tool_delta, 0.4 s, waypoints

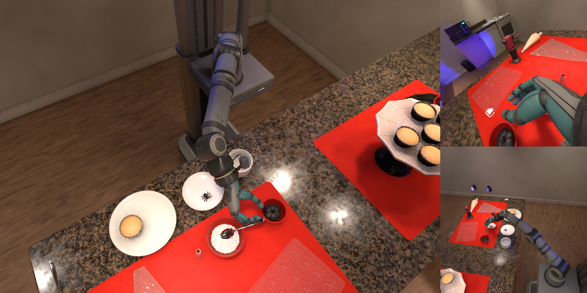R 114 688 231, 85 50 -14, -36 38 -85, 20, tips 13 24 104, 18 55 105, 4 57 105. Camera 821, 2 85 53, 100 -2 0

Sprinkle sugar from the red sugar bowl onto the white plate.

R493495496501520536491t499500500i500500500m500498500
